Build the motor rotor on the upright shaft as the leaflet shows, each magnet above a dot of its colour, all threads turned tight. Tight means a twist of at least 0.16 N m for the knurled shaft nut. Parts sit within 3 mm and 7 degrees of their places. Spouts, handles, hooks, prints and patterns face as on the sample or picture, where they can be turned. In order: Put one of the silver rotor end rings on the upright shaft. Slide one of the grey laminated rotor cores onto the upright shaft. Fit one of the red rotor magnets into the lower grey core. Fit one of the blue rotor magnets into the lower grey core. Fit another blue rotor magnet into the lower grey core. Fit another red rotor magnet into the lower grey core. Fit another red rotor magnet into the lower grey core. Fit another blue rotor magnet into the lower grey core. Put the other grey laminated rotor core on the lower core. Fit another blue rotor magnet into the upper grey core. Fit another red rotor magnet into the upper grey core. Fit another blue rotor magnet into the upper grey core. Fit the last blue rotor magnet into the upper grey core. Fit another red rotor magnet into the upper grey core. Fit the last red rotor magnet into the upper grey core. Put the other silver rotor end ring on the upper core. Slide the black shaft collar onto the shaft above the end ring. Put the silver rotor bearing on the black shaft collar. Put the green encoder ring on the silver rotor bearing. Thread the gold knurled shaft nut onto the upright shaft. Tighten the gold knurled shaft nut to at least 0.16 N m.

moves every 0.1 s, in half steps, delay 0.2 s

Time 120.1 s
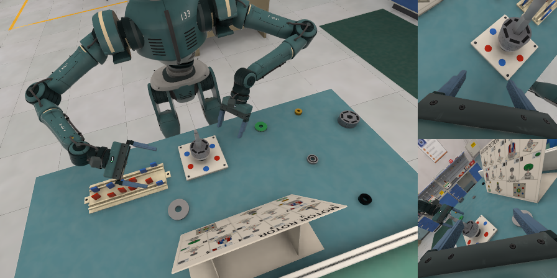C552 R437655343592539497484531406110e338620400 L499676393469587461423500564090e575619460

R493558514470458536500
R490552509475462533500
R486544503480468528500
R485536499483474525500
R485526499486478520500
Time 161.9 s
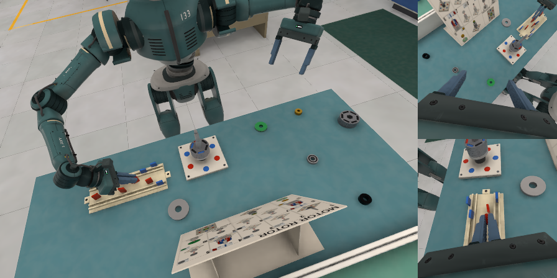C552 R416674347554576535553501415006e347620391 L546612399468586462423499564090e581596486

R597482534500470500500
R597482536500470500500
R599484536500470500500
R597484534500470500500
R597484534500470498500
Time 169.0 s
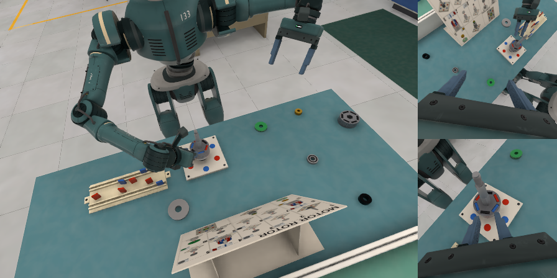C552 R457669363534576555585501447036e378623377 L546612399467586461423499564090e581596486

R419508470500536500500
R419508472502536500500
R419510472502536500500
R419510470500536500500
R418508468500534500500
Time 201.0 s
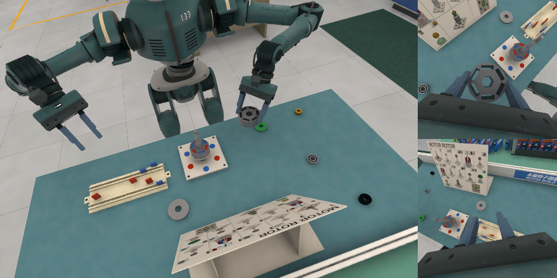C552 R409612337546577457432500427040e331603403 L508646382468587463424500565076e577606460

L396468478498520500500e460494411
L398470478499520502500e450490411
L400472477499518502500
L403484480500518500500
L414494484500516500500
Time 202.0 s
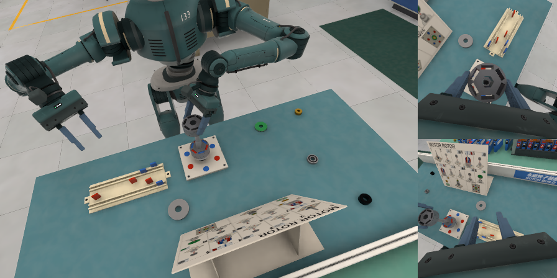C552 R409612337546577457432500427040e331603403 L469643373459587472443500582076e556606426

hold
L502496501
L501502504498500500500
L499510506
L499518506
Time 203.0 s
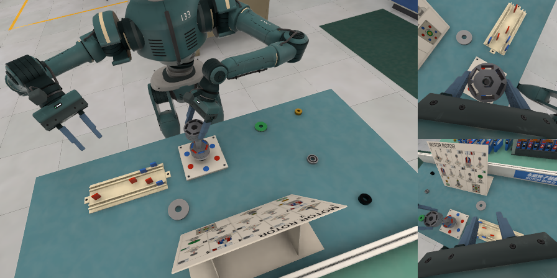C552 R409612337546577457432500427040e331603403 L469651374459587472443500582076e556610427

L500534502
L500540500
L500542502
L500540502e499516504
L502538501e499514504
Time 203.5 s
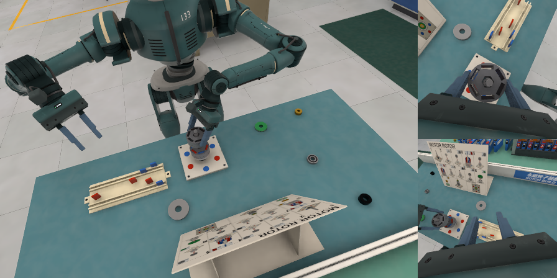C552 R409612337546577457432500427040e331603403 L469663375459587472444500583076e556616428

L502534500e497518505
L502522500e499512504
L500512500e498504500
L500502500
hold
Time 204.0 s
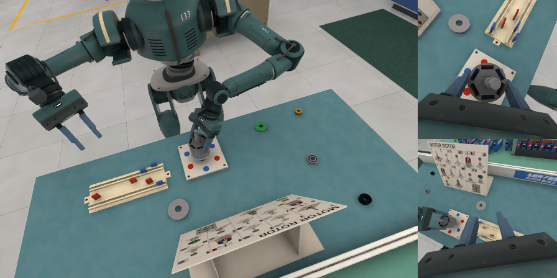C552 R409612337547577457432500427040e331603403 L469671375459587472444500583076e556620429

hold
L500496500500500500500
hold
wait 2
L500496502
hold
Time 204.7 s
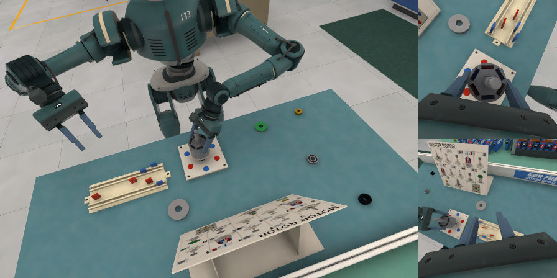C552 R408612337546577457432500427040e331603403 L469671375458586472443500583076e556620429

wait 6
L500500500500500500515
hold
hold
hold
hold
hold
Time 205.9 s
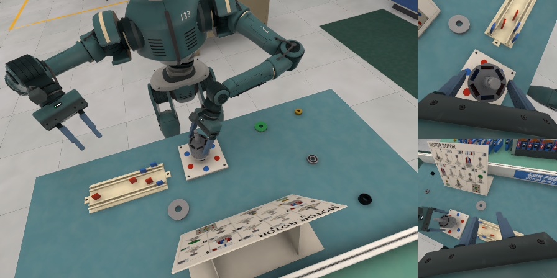C552 R409612337547577457432500427040e331603403 L469671375458586472443500583091e556620429

hold
L508486506500500498500
L517468512
L531444519500500498500
L542426527501500498500
L553416530
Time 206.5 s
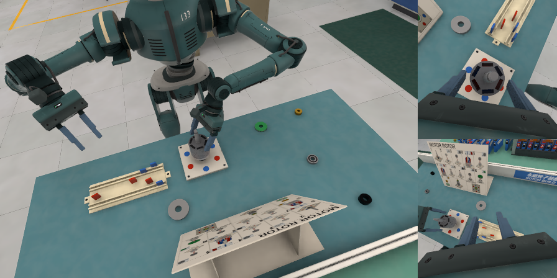C552 R408612337547577457432500427040e331603403 L474662378460587471443501582091e559616432

L561418532501500498500
L569426531
L577430529503500497500
L585438529
L591444527503500497500
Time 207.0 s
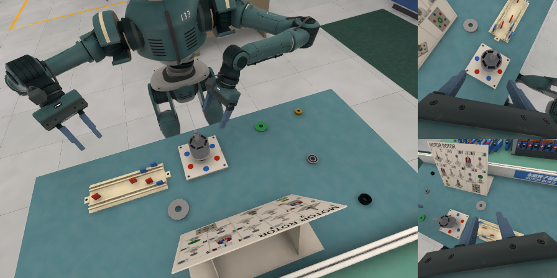C552 R409612337547577457432500427040e331603403 L490643385461588472443501582091e571605445

L593448527503500497500
L592452525503500497500e525474570
L596452524503500497500
L596452524503500497500
L596452524503500497500
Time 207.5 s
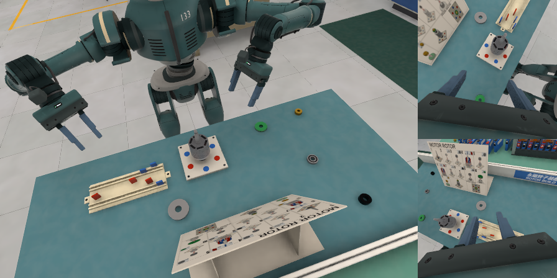C552 R408612337547577457432500427040e331603403 L515628392463589475443500582091e579598465

L594452524503500497500
L588454524503500497500
L582456523
L560468518501500498500
L540476511
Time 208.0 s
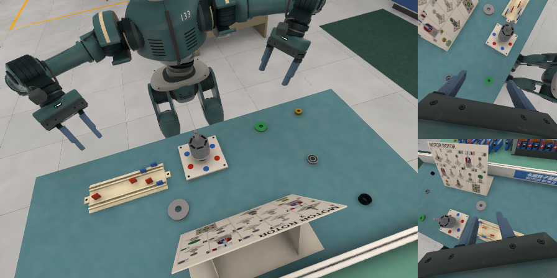C552 R408612337547577457432500427040e331603403 L540615399464590477443499582091e581596477

L517488504
hold
hold
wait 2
R501500504500494500500
R502502508500488500496 L500500500
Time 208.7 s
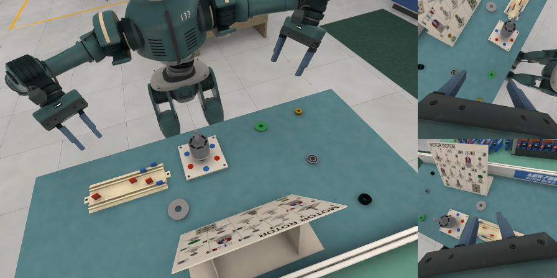C552 R408612337547577457432500427040e331603403 L545612400465591477443499582091e581595478

R503526514500480500500
R507554521502470500500
R509574527502466500500
R507580527500464500500
R507582527500464498500
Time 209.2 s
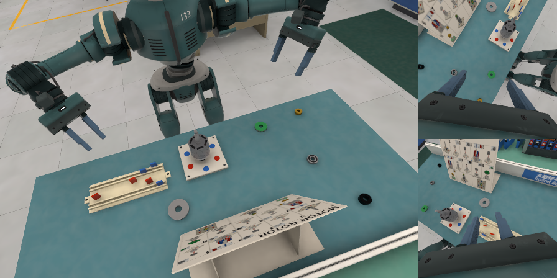C552 R410620341554577467447501415036e328604408 L545612400465591477443499582091e581595478

R507584527500464498500
R505588528500464500500
R505586528500464500500
R505586530500462500500
R505586528500462500500
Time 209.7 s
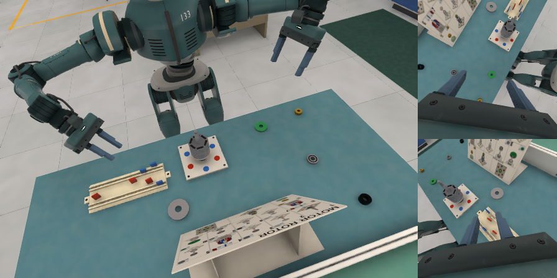C552 R411643349563577487478501402036e326608411 L545612400465591477443499582091e581595478

R505588530500462500500
R505588530498464500500
R505588528498466500500
R501582522500468500500
R500564516500478502500
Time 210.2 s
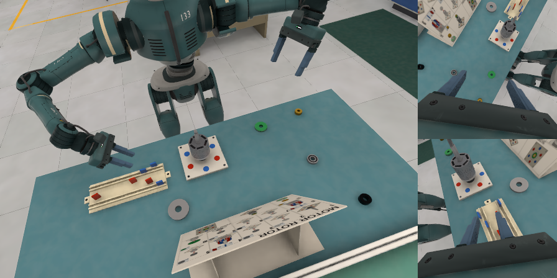C552 R413667357564576509513501401036e330616408 L545612400465591477443499582091e581595478

R500542508500488502500e510512491
R501522504
hold
hold
hold
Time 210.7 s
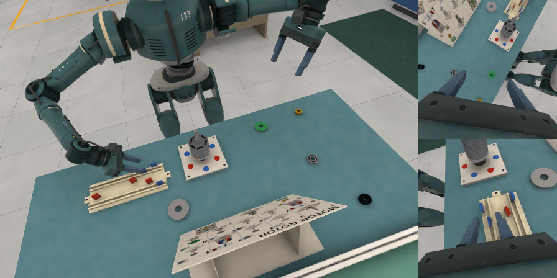C552 R413679361562576519527502404036e333620406 L545612400465591477443499582091e581595478

R500510500500500500483
R500522500
R500526502
R500526502
R500522500498498500500
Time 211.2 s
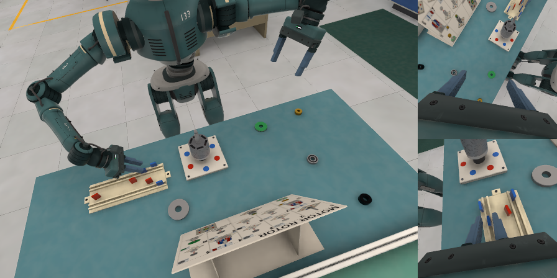C552 R413683361562576519527502404019e333622406 L545612400465591477443499582091e581595478

R500518498
R500510500500500500500
hold
R500500500
R500500500500500500481
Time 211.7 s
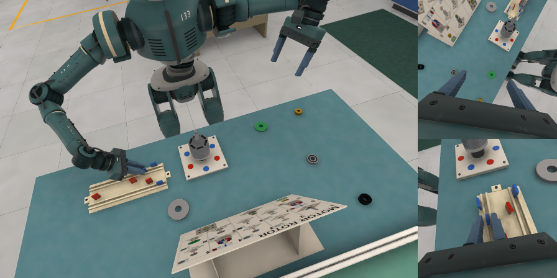C552 R413687361561577519528501404019e334624406 L545612400465591477443499582091e581595478

hold
R500500500
hold
hold
hold
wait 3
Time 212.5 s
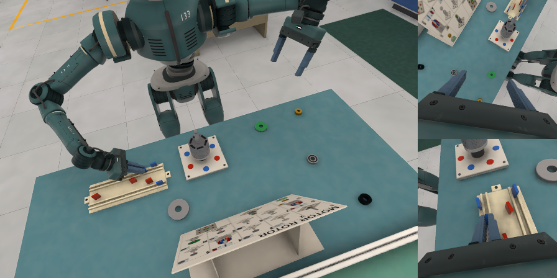C552 R413687361561577519528501404006e334624406 L545612400465591477443499582091e581595478

hold
R502482500
R506462501
R525442502
R548432503
R571436505
R586444506
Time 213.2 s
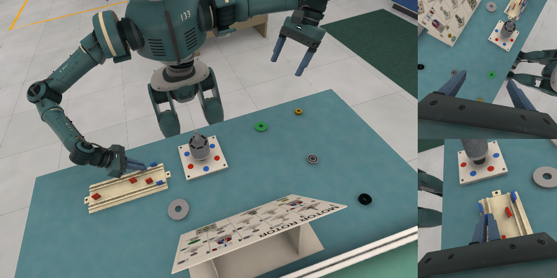C552 R419676361561577519528501404006e334621404 L545612400465591477443499582091e581595478

R592454506
R596460507
R596464507
R599464509500498498500
R595468510e567500453
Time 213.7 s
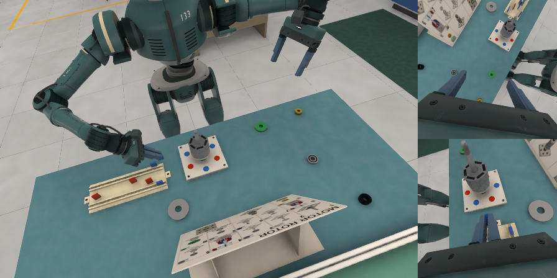C552 R444663363561577519528502404006e347625393 L545612400465591477443499582091e581595478

R591474511e566500459
R585484512
R576492517
R558502517
R538508513
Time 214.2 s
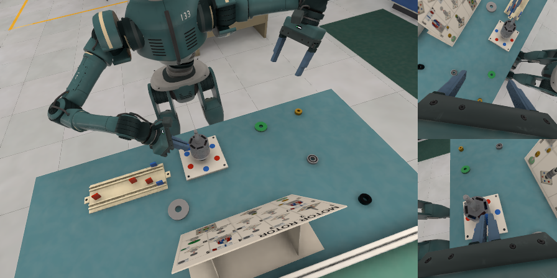C552 R466658365562576520529501404006e365626383 L545612400465591477443499582091e581595478

R518506508
L500500500
hold
hold
hold
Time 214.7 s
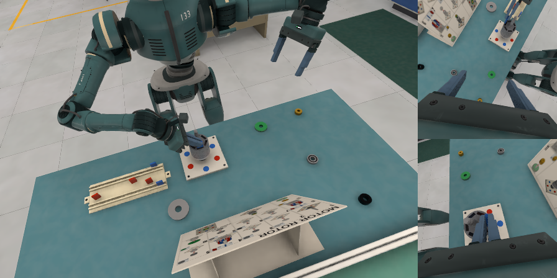C552 R473659368562576519529501404006e369628381 L545612400465591477443499582091e581595479

R499504502
R497508505
R497510505
R499512502
R500512502
R500510500
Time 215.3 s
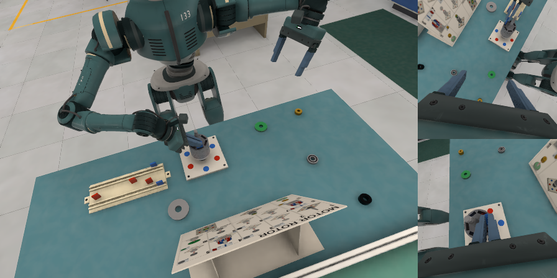C552 R472661369562576519529501404006e368629382 L545612400465591477443499582091e581595479

R500510500
R500514500
R500514500
R500514500500500502500
R500512500
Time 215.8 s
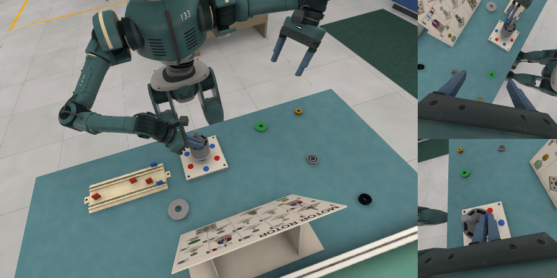C552 R473663369562576519529501404006e368630383 L545612400465591477443499582091e581595479

hold
hold
hold
R500500500500500500500
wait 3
R500500500500500500510
R500500500500500500506
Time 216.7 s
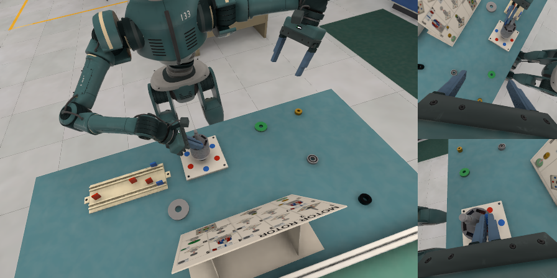C552 R473664369562576519529501404006e368630383 L545612400465591477443499582091e581595479

hold
hold
R500498500
R500490500
R500484500
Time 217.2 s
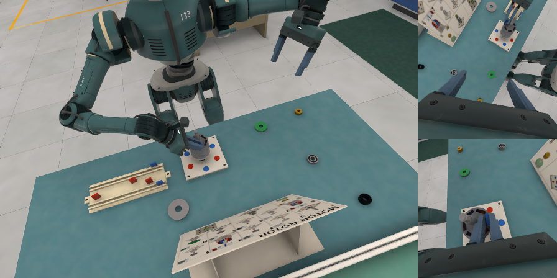C552 R473664369562576519529501404012e368630383 L545612400465591477443499582091e581595479

R502480500500500502500
R502482501
hold
R500496500
R500500498500500500488
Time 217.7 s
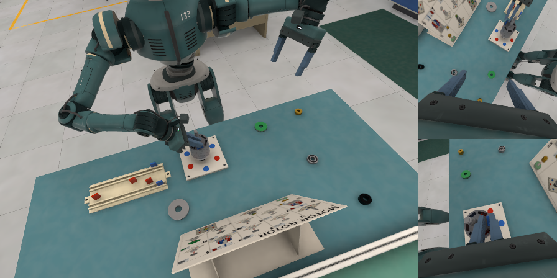C552 R473660369561577520529502404012e369628382 L545612400465591477443499582091e581595478

R500500500
hold
hold
hold
R500506498
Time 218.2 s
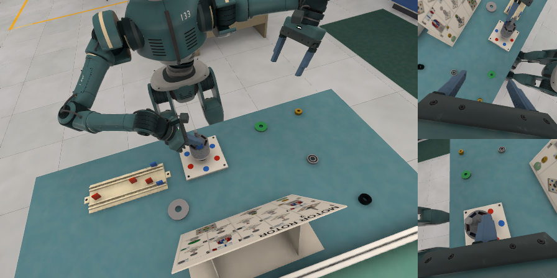C552 R473660369561577520529501404000e369628382 L545612400465591477443499582091e581595479

R500514498
R500520500
R500526502
R500530502
R500528502500500500500
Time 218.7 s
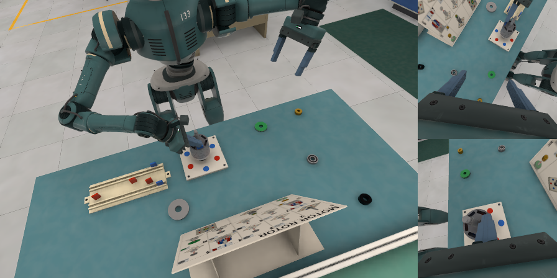C552 R473663369562576519528501404000e369629382 L545612400465591477443499582091e581595479

R500522502
hold
hold
R498512500
R488500495
R472490486500500502536
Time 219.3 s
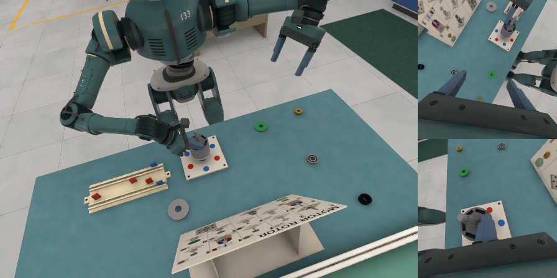C552 R473665369562576519528501404000e369631383 L545612400465591477443499582091e581595479

R444484474500498502500
R421484472500496500500
R407500473500496500500
R401514475500494500500
R399520475500494500500
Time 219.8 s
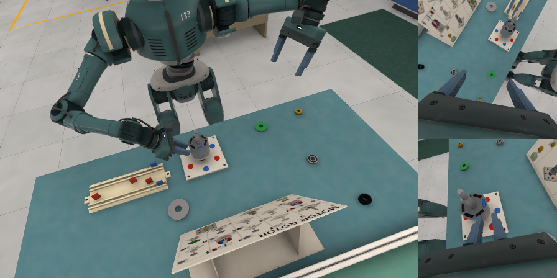C552 R456663363561576521530502405029e357627387 L545612400465591477443499582091e581595478

R399524475500494500500
R399526475500494500500
R400526477500494500500
R400526477500494500500
R402528479500494500500
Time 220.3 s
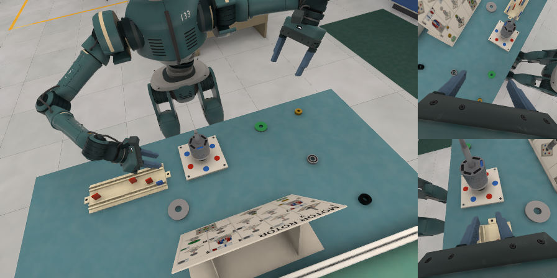C552 R428669356560576524536501407036e343624396 L545612400465591477443499582091e581595479

R406530478500494502500
R417532479499494502500
R443532487
R468528493500498500500
R487516497
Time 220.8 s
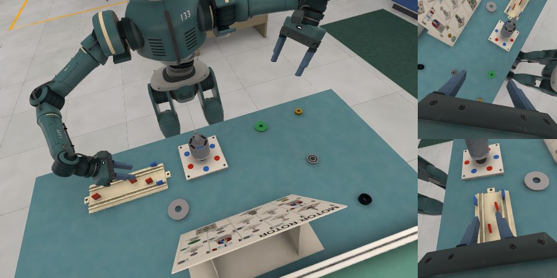C552 R406677351559576527540501408036e337623401 L545612400465591477443499582091e581595479

hold
hold
hold
hold
R502510500500502500483
R502522501
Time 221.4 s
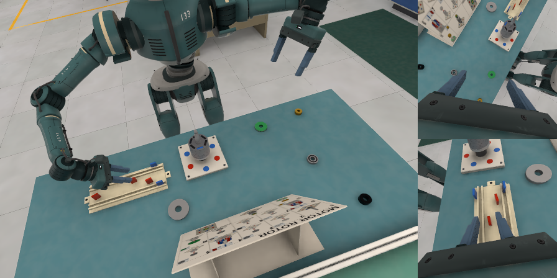C552 R404680351559576527541501409036e338623401 L545612400465591477443499582091e581595479

R500526502500502500500
R500526500
R500522500
R500518500
R500510500
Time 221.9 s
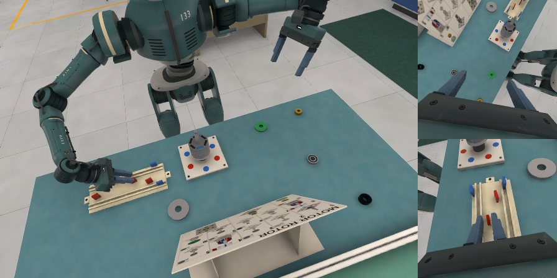C552 R404686351559576526540501408019e339626401 L545612400465591477443499582091e581595479

R500504500
hold
R500500500500500500481
hold
hold
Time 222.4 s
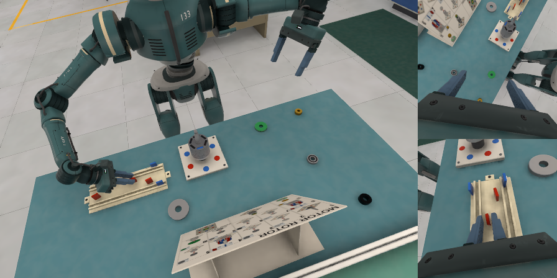C552 R404687351559576526539501408013e339626401 L545612400465591477443499582091e581595479

hold
hold
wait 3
R502482501
R507462502
R524444513500502500500
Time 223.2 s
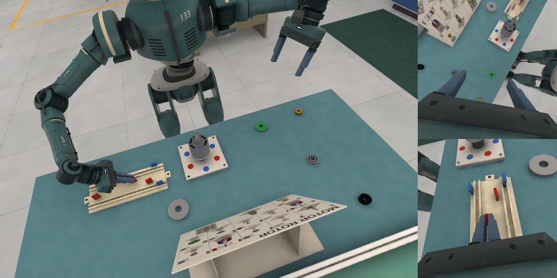C552 R404686351559576526540501408006e339626401 L545612400465591477443499582091e581595479

R543436525
R562440534500504500500
R576448543e497486497
R582458548502504500500e506494490
R584466550502506500500e511500487
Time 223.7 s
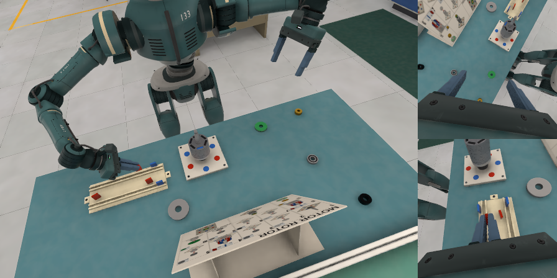C552 R418670358559577524537501407006e337621402 L545612400465591477443499582091e581595479

R586470549
R586470549500504498500
R588470549500506498500
R586472547500506500500
R583476546500504500500
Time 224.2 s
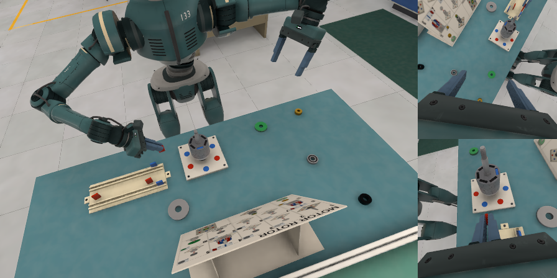C552 R444661373561576521532501405006e342623396 L545612400465591477443499582091e581595478

R580480542502504500500
R577488537
R573496530500502500500
R558504519
R537508509
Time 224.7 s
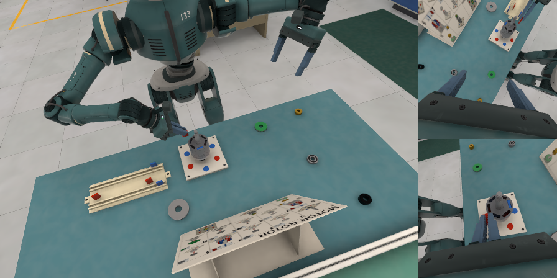C552 R463657382561577520529502404006e357628387 L545612400465591477443499582091e581595478

R517506502
hold
R500500500
hold
R500500500
R499504496500502500500
R501508494
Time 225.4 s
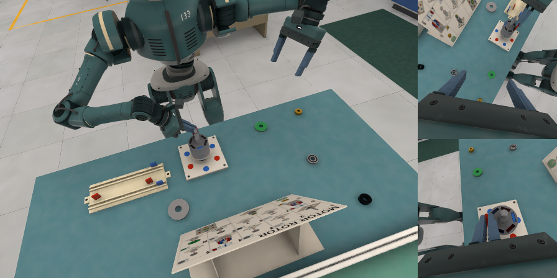C552 R468659383561577520529501404006e362629385 L545612400465591477443499582091e581595479

R501510494
R501510496
R500512498
R500512500
R500512500
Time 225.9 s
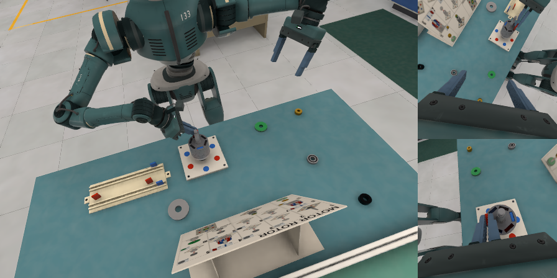C552 R468661382561577519528501404006e362630386 L545612400465591477443499582091e581595479

R500512500
R498514500
R498518500
hold
hold
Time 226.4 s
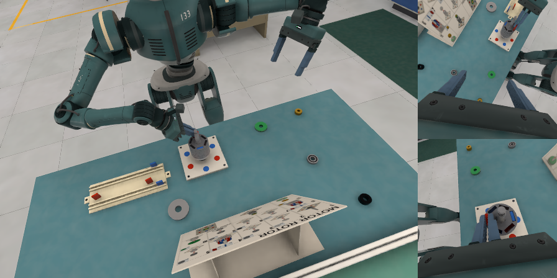C552 R468663382562576519528501404006e362631386 L545612400465591477443499582091e581595479

hold
R500500500500500500500
hold
hold
hold
R500500500500500500510
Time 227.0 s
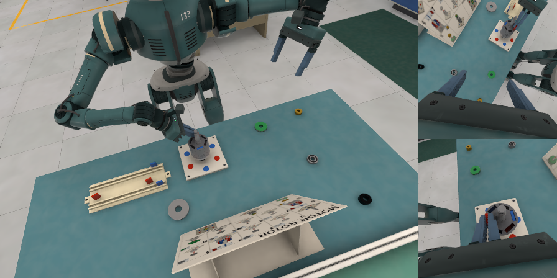C552 R468663382562576519528501404006e361631387 L545612400465591477443499582091e581595479

R500500500500500500506
hold
hold
hold
R500492500500500502500
R502484500
